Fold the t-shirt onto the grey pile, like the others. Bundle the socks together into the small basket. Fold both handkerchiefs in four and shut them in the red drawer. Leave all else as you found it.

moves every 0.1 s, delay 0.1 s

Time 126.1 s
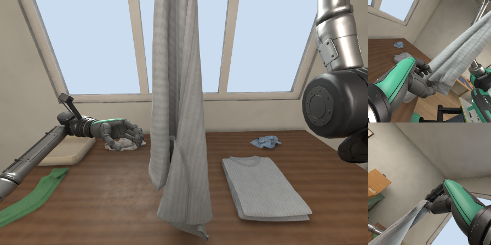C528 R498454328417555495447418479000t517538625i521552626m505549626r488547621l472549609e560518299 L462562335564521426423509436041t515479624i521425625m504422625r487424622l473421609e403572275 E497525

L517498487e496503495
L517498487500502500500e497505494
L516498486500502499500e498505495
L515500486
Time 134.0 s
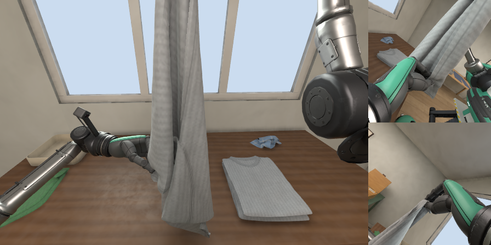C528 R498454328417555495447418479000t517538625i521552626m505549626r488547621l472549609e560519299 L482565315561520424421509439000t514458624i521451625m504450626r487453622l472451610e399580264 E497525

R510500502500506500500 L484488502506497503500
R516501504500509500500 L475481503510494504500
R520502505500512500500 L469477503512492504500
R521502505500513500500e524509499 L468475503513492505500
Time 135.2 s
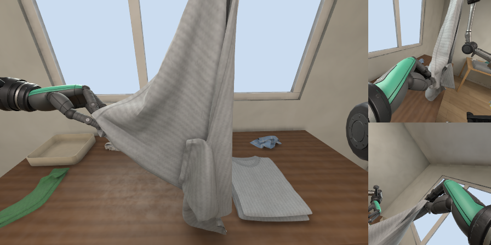C528 R518457334423555533443418506000t517538625i521552626m505549626r488547621l472549609e581529297 L453538322572562469441531425000t514457624i522450625m504450626r487453622l472451610e382562254 E497525

R514505501499508500500 L484471504512489505500
R514505501499508500500 L485470504512489505500
R513505501499508500500 L487469504512490504500
R512505501499508500500 L489469504512490504500e494485493
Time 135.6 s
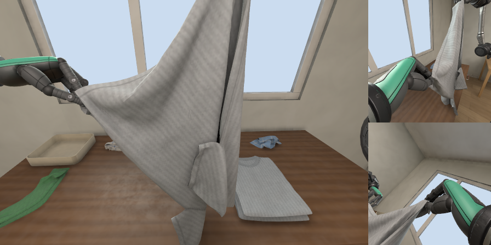C528 R524460335428556541445418514000t517538625i521552626m505549626r488547621l472549609e586532295 L446525325570571492450540423000t514457624i522450626m504451626r487453622l472451610e379556251 E497525

R512505501499508500500 L491470504513489504500e495485494
R512506501499508500500 L492470503513489505500
R511506501499508500500 L494469503512489505500
R511507502498507501500 L497470503512489504500
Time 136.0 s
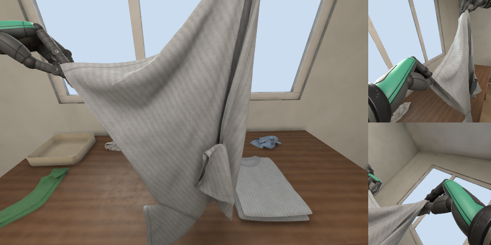C528 R530462336433556548447418522000t517538625i521552626m505549626r488547621l472549609e592534293 L442512328564575516459551425000t514457624i522450626m504451626r487453622l472451610e377550249 E497525

R511506502498507501500 L500470503511489504500
R510506502498506501500 L501470503510488505500
R510507502498506501500 L501470503510487505500
R510508502498506501500 L501470502510487505500
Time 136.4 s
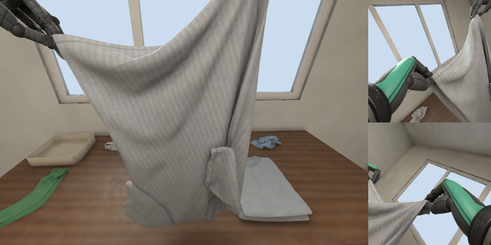C528 R534466338437557553451418529000t517538625i521552626m505549626r488547621l472549609e596537290 L441500330554575538468560427000t514457624i522450626m504451626r487453622l472451610e377545251 E497525

R510509502498505501500 L502470502510488506500
R509509502498505502500 L502470502510488506500
R508509502497506502500 L502470502510487505500
R508509502497506501500 L501470502510487505500
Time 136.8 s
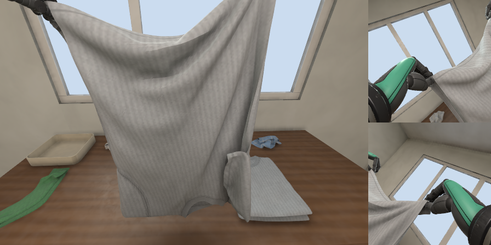C528 R538470339440557557456418536000t517538625i521552626m505549626r488547621l472549609e599541288 L442487332539572558475568431000t514457624i522450626m504451625r487453622l472451610e379539256 E497525

R508509502498505501500 L501471501510488505500
R506507502499504501500 L502476501508490504500
R504506502499503501500 L502483500506492503500
R502503500 L500491500i496526486
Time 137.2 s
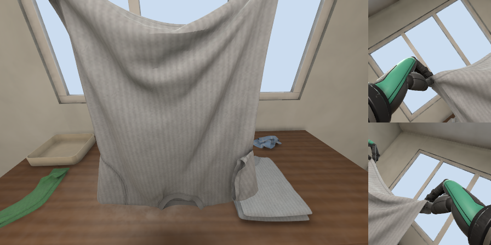C528 R542473340444557559460418541000t517538625i521552626m505549626r488547621l472549609e602544285 L442475334524566571481575437000t514457624i522450626m504451625r487453622l472451610e383533261 E497525

L499497500501499501500
hold
hold
hold
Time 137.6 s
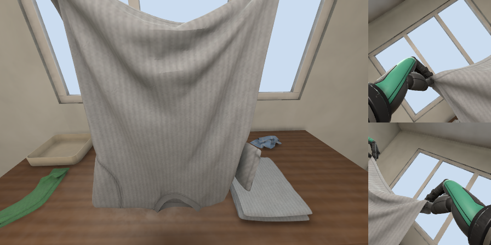C528 R542474340444557559460418541000t517538625i521552626m505549626r488547621l472549609e603545285 L441474334521565573482576438000t514457624i522450626m504451625r487453622l472451610e384531262 E497525

hold
hold
hold
hold
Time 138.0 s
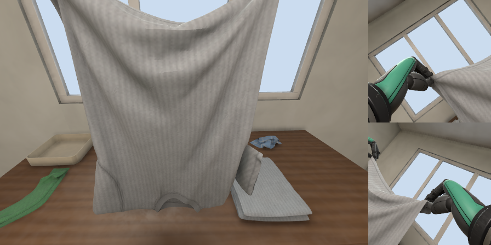C528 R542474340444558559460418541000t517538625i521552626m505549626r488547621l472549609e603545285 L441474334521565573482576438000t514457624i522450626m504451625r487453622l472451610e384531262 E497525

hold
hold
hold
hold
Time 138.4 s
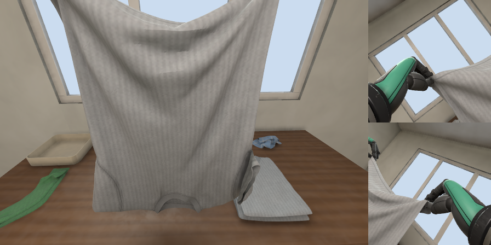C528 R542474340444558559460418541000t517538625i521552626m505549626r488547621l472549609e603545285 L441474334521565573482576438000t514457624i522450626m504451625r487453622l472451610e384531262 E497525

E501498
E507489
E512479
E513478
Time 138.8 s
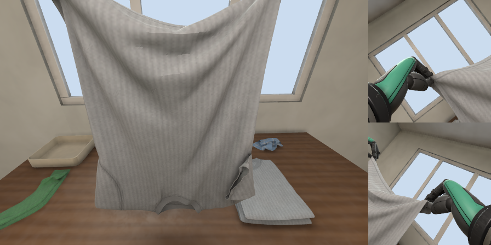C527 R543474339445558560461418542000t517538625i521552626m505549626r488547621l472549609e604545283 L443474334522565573481576438000t514457624i522450626m504451625r487453622l472451610e384532264 E498524

hold
hold
hold
hold
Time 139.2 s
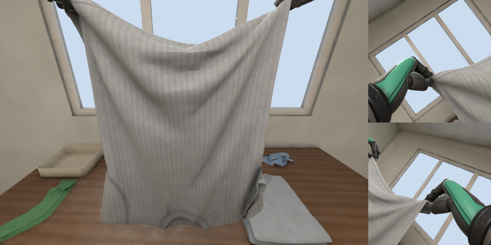C523 R548476337447558562462418543000t517538625i521552626m505549626r488547621l472549609e606547279 L447476336525565572479576439000t514457624i522450626m504451625r487453622l472451610e386533268 E500520

hold
hold
hold
hold
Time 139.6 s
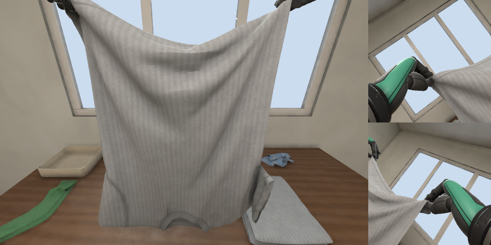C523 R548476337447558562462418543000t517538625i521552626m505549626r488547621l472549609e606547279 L447476336525565572479576439000t514457624i522450626m504451625r487453622l472451610e386533268 E500520

hold
hold
hold
hold
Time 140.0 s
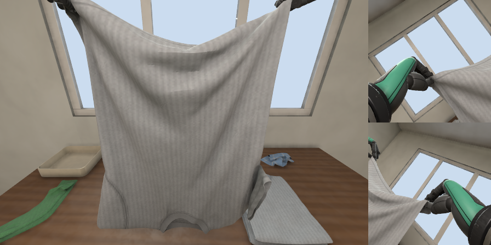C523 R548476337447558562462418543000t517538625i521552626m505549626r488547621l472549609e606547279 L447476336525565572479576439000t514457624i522450626m504451625r487453622l472451610e386533268 E500520

hold
hold
hold
hold
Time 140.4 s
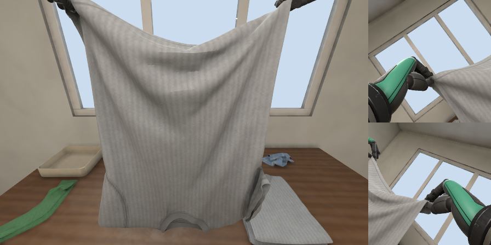C523 R548476337447558562462418543000t517538625i521552626m505549626r488547621l472549609e606547279 L447476336525565572479576439000t514457624i522450626m504451625r487453622l472451610e386533268 E500520

hold
hold
hold
hold
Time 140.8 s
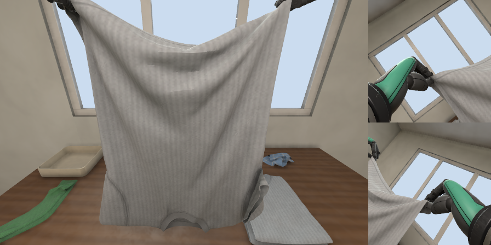C523 R548476337447558562462418543000t517538625i521552626m505549626r488547621l472549609e606547279 L447476336525565572479576439000t514457624i522450626m504451625r487453622l472451610e386533268 E500520

hold
hold
hold
hold
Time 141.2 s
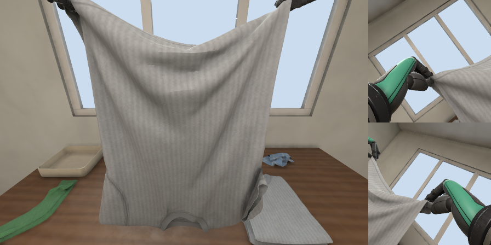C523 R548476337447558562462418543000t517538625i521552626m505549626r488547621l472549609e606547279 L447476336525565572479576439000t514457624i522450626m504451625r487453622l472451610e386533268 E500520

hold
hold
hold
hold
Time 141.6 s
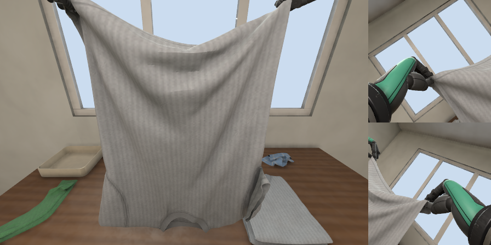C523 R548476337447558562462418543000t517538625i521552626m505549626r488547621l472549609e606547279 L447476336525565572479576439000t514457624i522450626m504451625r487453622l472451610e386533268 E500520

R503500500 L498500500501501500500
R505500500500499500500 L496500500501502500500
R506499500500498501500 L494499499500502500500
R506499500500497501500 L494499499500502500500
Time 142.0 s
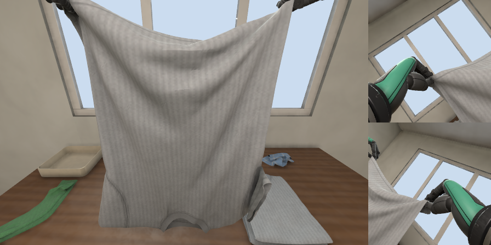C523 R549476337446557562462418543000t517538625i521552626m505549626r488547621l472549609e606547279 L446476336527564572477577440000t514457624i522450626m504451625r487453622l472451610e385534267 E500520

R506499500 L494500500500502500500
R506500500499498500500 L494500500501502500500
R506499499500498500500 L494499499501503500500
R505499499500497500500 L494499499
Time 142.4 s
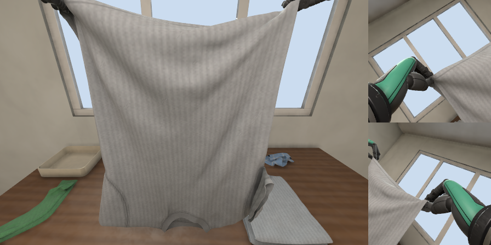C523 R552476337444557559461418542000t517538625i521552626m505549626r488547621l472549609e606547279 L444476336529564571476577441000t514457624i522450626m504451625r487453622l472451610e384535266 E500520

R506500500 L494499500500502500500
R506500500500498500500 L494500500500502500500
R504500500 L496500500500502500500
hold
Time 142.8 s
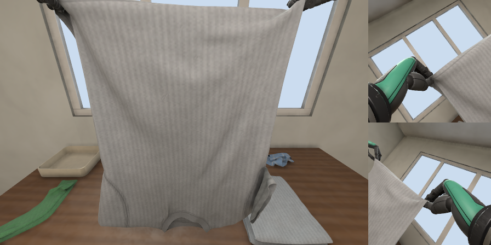C523 R554476337442557558460418540000t517538625i521552626m505549626r488547621l472549609e606548279 L441476336531564570474577442000t514457624i522450625m504451625r487453622l472451610e383536265 E500520

hold
hold
hold
hold
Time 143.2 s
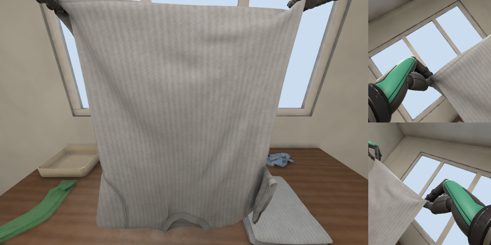C523 R554476337442557558460418541000t517538625i521552626m505549626r488547621l472549609e606548279 L441476336532564570473577442000t514457624i522450625m504451625r487453622l472451610e383537265 E500520

hold
hold
hold
hold
hold
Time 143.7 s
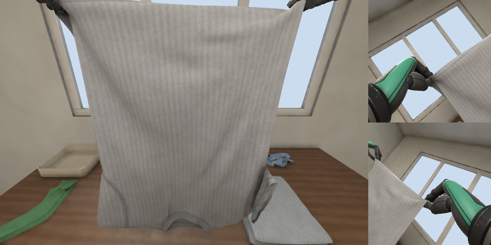C523 R554476337442557558460418541000t517538625i521552626m505549626r488547621l472549609e606548279 L441476336532564570473577442000t514457624i522450625m504451625r487453622l472451610e383537265 E500520

hold
hold
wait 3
R501497499 L500497499
R501491499e500491499 L500492498e501494501
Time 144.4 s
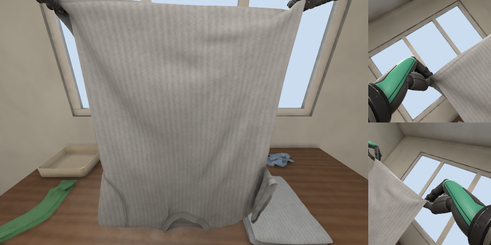C523 R554476337442557558460418541000t517538625i521552626m505549626r488547621l472549609e606548279 L441476336532564570473577442000t514457624i522450625m504451625r487453622l472451610e383537265 E500520

R500484498e499484499 L500484498e503489503
R500477497e496478500 L499477498e507484507
R500474498e495475501 L499474499e508481509
R500474500e496475500 L500474500e506479505
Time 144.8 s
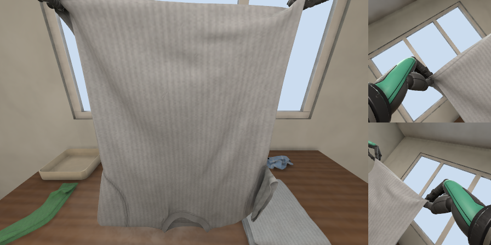C523 R554475338442557558460418541000t517538625i521552626m505549626r488547621l472549609e605547280 L441475337532564570473577442000t514457624i522450625m504451625r487453622l472451610e385537268 E500520

R500479501e498478499 L500479500e503481501
R500483501e499482498 L500483500e502484500
R500481500e499481499 L500481501e502482502
R500481500e498481500 L500481501e503483502
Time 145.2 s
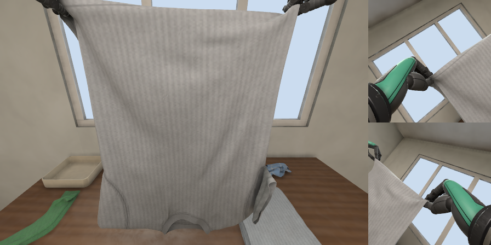C522 R554475341442557558460418541000t517538625i521552626m505549626r488547621l472549609e604547282 L441475339532564570473577442000t514457624i522450625m504451625r487453622l472451610e387538272 E500520

R501484500e498483500 L500484500e503485502
R501482500e499482499 L500482500e502484502
R500480500e499479499 L500479500e503481502
R500481501e498480499 L500481500e502482502
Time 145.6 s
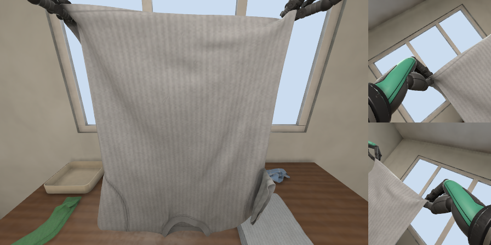C521 R554475342442557558460418541000t517538625i521552626m505549626r488547621l472549609e603547283 L441475341532564570473577442000t514457624i522450625m504451625r487453622l472451610e388540274 E500520

R500486500e499486499 L500487500e501487501
R500494500 L500494500e502496502
hold
L500502501
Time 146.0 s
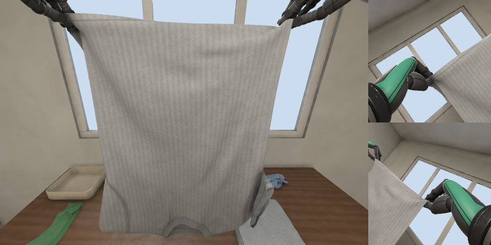C521 R554478343442557558460418540000t517538625i521552626m505549626r488547621l472549609e603550284 L441478342532564570473577442000t514457624i522450625m504451625r487453622l472451610e389543276 E500520

hold
hold
hold
hold
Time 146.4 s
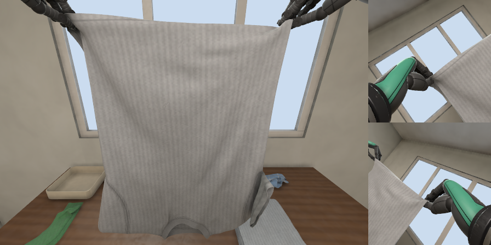C521 R554478343442557558460418541000t517538625i521552626m505549626r488547621l472549609e603550283 L441478342532564570473577442000t514457624i522450625m504451625r487453622l472451610e389543276 E500520

hold
hold
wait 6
R502500506500501500500 L505501499
R504502513500503500500 L511503499500499500500
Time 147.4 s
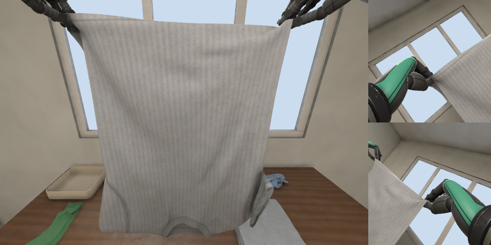C521 R554478343442557558460418541000t517538625i521552626m505549626r488547621l472549609e603550284 L441478342532564570473577442000t514457624i522450625m504451625r487453622l472451610e389543276 E500520

R506505521501505500500 L518505499499498500500
R508507527501507501500 L523505497499497500500
R510507529501508501500 L525506497499497500500
R510507529501508500500 L525506497499497501500
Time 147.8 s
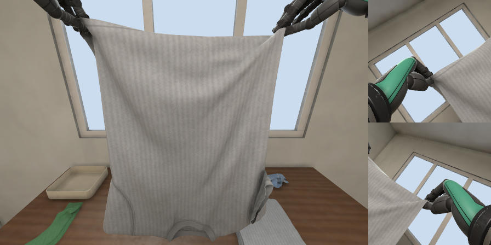C521 R557480353446556563464417543000t517538625i521552626m505549625r488547621l472549609e602551284 L449480341529565570475576440000t514457624i522450625m504451625r487453622l472451610e391542277 E500520

R508507529501508500500 L525506497499497501500
R508507529502508501500 L525507497499497500500
R508507529502508501500 L525507497499498500500
R508507529502509501500 L525507497499498500500
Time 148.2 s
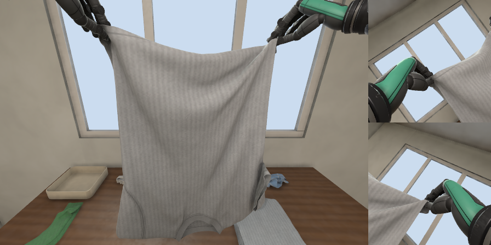C521 R561484366454555570469416545000t517538625i521552626m505549625r488547621l472549609e601552285 L460484340526566570477575438000t514457624i522450626m504451625r487453622l472451610e395541281 E500520

R509506529502509501500 L525507498499497500500
R509507529501508500500 L525506498499497501500
R508506529501508500500 L525506497499497501500
R508507529502508501500 L525507497499497500500
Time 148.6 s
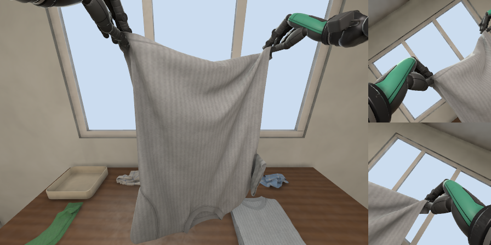C521 R565487379462553576475415547000t517538625i521552626m505549625r488547621l472549609e598552287 L471487339523567570479574436000t514457624i522450626m504451625r487453622l472451610e400539285 E500520

R508507529502508501500 L524507497500497500500
R508507530501508501500 L524506497500497501500
R508507530501508500500 L525506497499497501500
R508507529502508500500 L525507497499498500500
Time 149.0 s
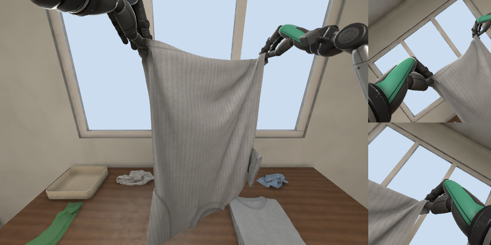C521 R569490393470552580482414548000t517538625i521552626m505549625r488547621l472549609e594551290 L482490338519568571482573434000t514457624i522450626m504451625r487453622l472451610e406536290 E500520

R509507529502509501500 L525507497499498500500e516491507
R508507529502509501500 L525507497499497500500
R508506529502508500500 L524506498499497500500
R508507529501508500500 L525506497499497500500
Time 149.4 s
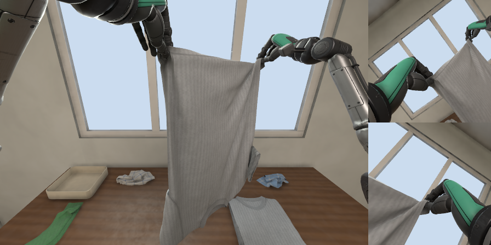C521 R573494406480549585488413548000t517538625i521552626m505549625r488547621l472549609e589549293 L492493337516569570485572432000t515457624i522450626m504452625r487453622l472451610e414532293 E500520

R508506529501508501500 L525507497499497501500
R508506528502508501500 L524507497499497501500
R506505523502507500500 L519505498
R504504517501505500500 L514503498500499500500
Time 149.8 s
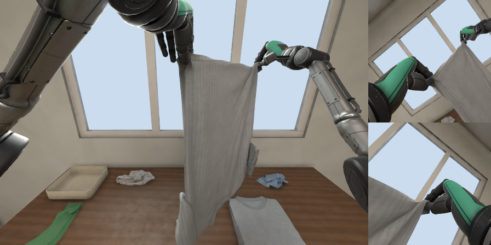C521 R577497418489548587494412548000t516538625i522552626m505549625r488547621l472549609e583543296 L503497336513571570487571431000t515456623i522450626m504452625r487453622l472451610e423529296 E500520

R502501508501503500500t505544474 L507501498
R501500502
hold
hold
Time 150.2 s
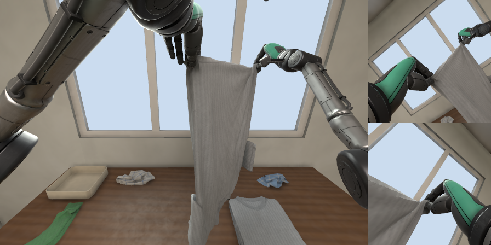C521 R578498422492547588495412547000t516538625i522552626m505549625r488547621l472549609e580540297 L505497336512571570487571431000t515456623i522450626m504451625r487453622l472451610e426529297 E500520

hold
hold
hold
B501502504
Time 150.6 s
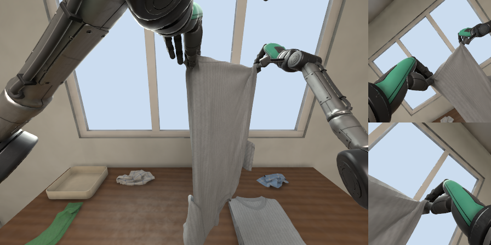C521 R578497422492547588495412547000t516538625i522552626m505549625r488547621l472549609e580540297 L505497336513571570487571431000t515456623i522450626m504451625r487453622l472451610e426529297 E500520

B504507513
B508513525
B511519537
B514525548
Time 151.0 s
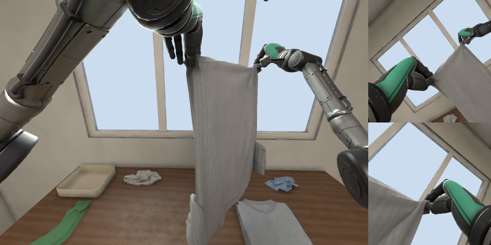C521 R578497421492547588496412547000t516538625i522552626m505549625r488547621l472549609e580540296 L505497336512570570487571431000t515456623i522450626m504452625r487453622l472451610e426529298 E500520

B516530557
B518534565
B520537571
B521540575
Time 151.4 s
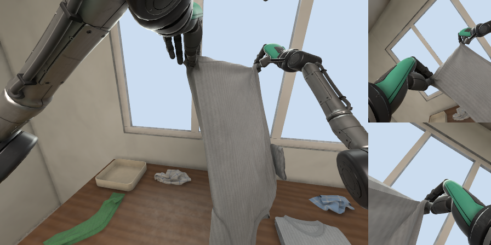C521 R578498422492547588496412547000t517538625i522552626m505549625r488547621l472549609e583540293 L505497336512571570487571431000t515456623i522449626m504452625r487453622l472451610e430529297 E500520

B521541578
B521541578
B521540576
B520538572
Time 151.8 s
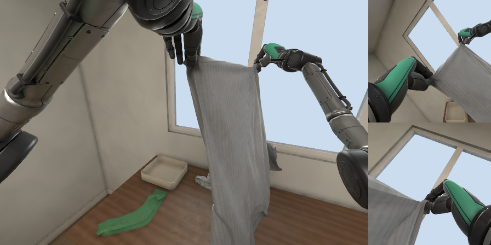C521 R578498422492547588496412547000t517538625i521552626m505549625r488547621l472549609e584540293 L505497336513571570487571430000t515456623i522449626m504452625r487453622l472451610e430529297 E500520

B519535566
B517531558
B514525549
B511519538
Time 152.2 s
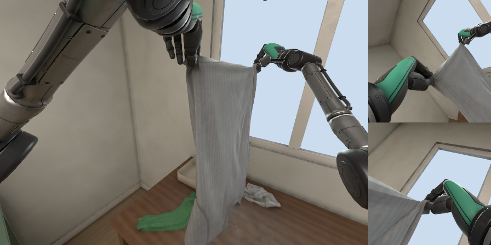C521 R578498422492547588495412547000t517538625i521552626m505549625r488547621l472549609e583540294 L505497336513571570487571430000t515456623i522449626m504452625r487453622l472451610e430529297 E500520

B508514527
B505508515
hold
hold
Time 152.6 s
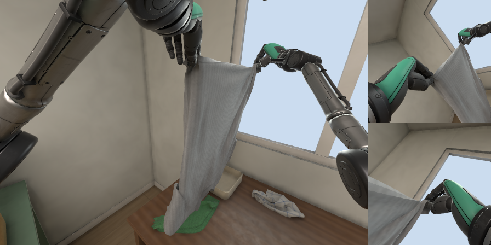C521 R578497422492547588495412547000t517538625i521552626m505549625r488547621l472549609e581540296 L505497336513571570487571431000t515456623i522449626m504452625r487453622l472451610e427529297 E500520

hold
hold
hold
hold
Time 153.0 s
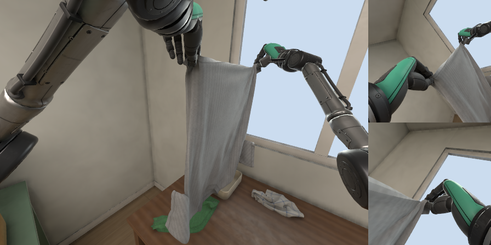C521 R578497421492547588496412547000t517538625i521552626m505549625r488547621l472549609e579540297 L505497336512571570487571431000t515456623i522449626m504452625r487453622l472451610e426529297 E500520

hold
hold
E500501
E492512
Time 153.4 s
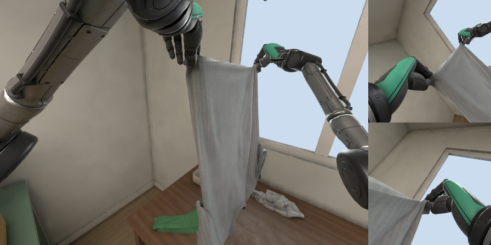C521 R578497422492547588496412547000t517538625i521552626m505549625r488547621l472549609e580540297 L505497336513571570487571431000t515456623i522449626m504452625r487453622l472451610e426529297 E500520

E476536
E460560
L499500500 E453570
E462557
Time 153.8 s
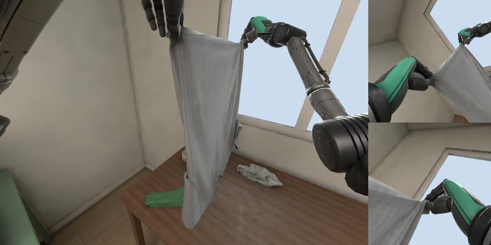C530 R556494429483547586491412546000t517538625i521552626m505549625r488547621l472549609e572536306 L494493336505571571495571430000t515456623i522449626m504452625r487453622l472451610e419525289 E494529

hold
R501499499
hold
hold
